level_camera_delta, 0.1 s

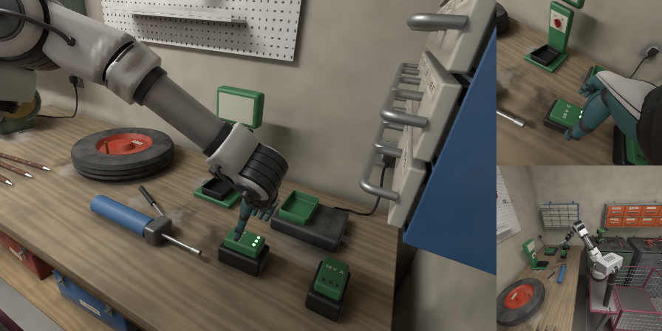R 29 418 506, -21 98 6, 45 4 89, 85, tips 15 -3 124, 21 97 126, 4 97 125, -12 98 122. Camera 549, 3 47 88, 100 -7 0

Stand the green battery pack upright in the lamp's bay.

R504513508506498501499t500500499i500501500m500500500r500500500
